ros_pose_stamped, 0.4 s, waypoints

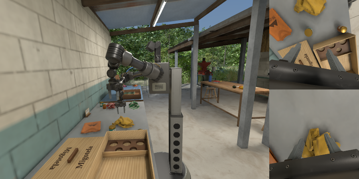R 456 -1 93, 0 -1 -100, -91 -42 1, 59. L 421 294 338, 1 -1 -100, -90 45 -1, 75. Base. Camera 69 1284 602, 17 -97 -19, -99 -16 -5
right_pose: {position: {x: 0.4561, y: -0.0011, z: 0.0926}, orientation: {x: 0.844, y: -0.537, z: 0.001, w: 0.004}}
right_gripper: {position: 0.0587}
left_pose: {position: {x: 0.4212, y: 0.2943, z: 0.3378}, orientation: {x: -0.527, y: 0.850, z: -0.006, w: 0.000}}
left_gripper: {position: 0.0751}
base: {forward: 0.0000, left: 0.0000, turn_left: 0.000}

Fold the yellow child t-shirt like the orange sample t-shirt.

right_pose: {position: {x: 0.4568, y: -0.0002, z: 0.0476}, orientation: {x: 0.844, y: -0.537, z: 0.001, w: 0.004}}
left_pose: {position: {x: 0.4213, y: 0.2941, z: 0.3378}, orientation: {x: -0.527, y: 0.850, z: -0.006, w: 0.000}}
